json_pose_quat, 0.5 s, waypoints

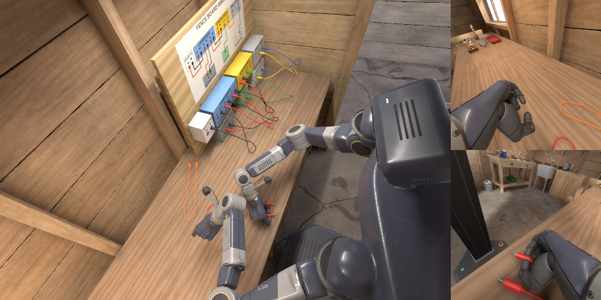R 330 19 -4, -39 -19 -90, -44 90 0, 1, tips 18 34 106, 19 57 108, 6 44 67, -10 40 60, -21 40 54. L 554 198 114, 42 -13 -90, -30 -95 0, 10, tips 18 -29 106, 17 -65 108, 7 -43 74, -10 -40 66, -21 -39 59. Base. Camera 201 355 1047, 37 -46 -81, -89 -43 -16
{"right": {"position": [0.330, 0.019, -0.004], "rotation": [0.219, 0.218, -0.950, 0.049], "gripper": 0.001, "thumb": [0.018, 0.034, 0.106], "index": [0.019, 0.057, 0.108], "middle": [0.006, 0.044, 0.067], "ring": [-0.010, 0.040, 0.060], "little": [-0.021, 0.040, 0.054]}, "left": {"position": [0.554, 0.198, 0.114], "rotation": [0.035, 0.963, -0.148, 0.222], "gripper": 0.010, "thumb": [0.018, -0.029, 0.106], "index": [0.017, -0.065, 0.108], "middle": [0.007, -0.043, 0.074], "ring": [-0.010, -0.040, 0.066], "little": [-0.021, -0.039, 0.059]}, "base": [0.000, 0.000, 0.000]}

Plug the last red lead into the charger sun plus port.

{"right": {"position": [0.331, 0.019, 0.010], "rotation": [0.223, 0.158, -0.962, 0.030], "gripper": 0.000, "thumb": [0.018, 0.038, 0.104], "index": [0.020, 0.052, 0.105], "middle": [0.006, 0.044, 0.063], "ring": [-0.010, 0.041, 0.057], "little": [-0.021, 0.041, 0.052]}, "left": {"rotation": [0.035, 0.963, -0.149, 0.222], "middle": [0.007, -0.044, 0.075], "ring": [-0.010, -0.040, 0.065]}}
